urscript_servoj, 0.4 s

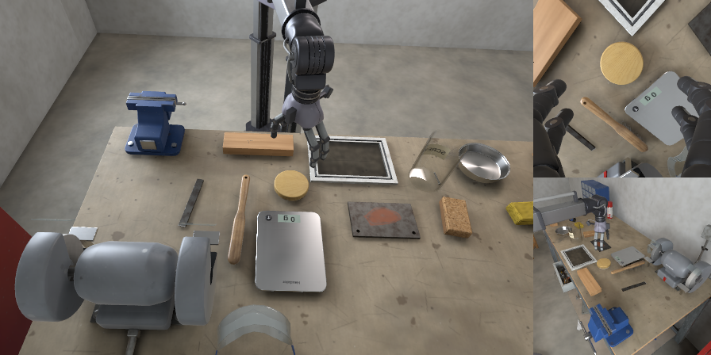R joints -55 161 185 0 -90 -35, 530 672 187, 0 0 -100, 0 100 0, 117, tips 18 -67 147, 18 66 147, -18 66 147, -18 -66 147. Torso joints 946. Camera 1013 1024 796, -45 -42 -78, -72 70 4
servoj([-0.9513, 0.161, 0.185, -0.0027, -1.5682, -0.6195])
rq_move(18)
set_thumb([0.018, -0.067, 0.147])
set_index([0.018, 0.066, 0.147])
set_middle([-0.018, 0.066, 0.147])
set_ring([-0.018, -0.066, 0.147])
set_torso([0.946])

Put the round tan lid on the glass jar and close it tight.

set_thumb([0.018, -0.066, 0.146])
set_index([0.018, 0.066, 0.146])
set_middle([-0.018, 0.066, 0.146])
set_ring([-0.018, -0.067, 0.147])
set_torso([0.899])
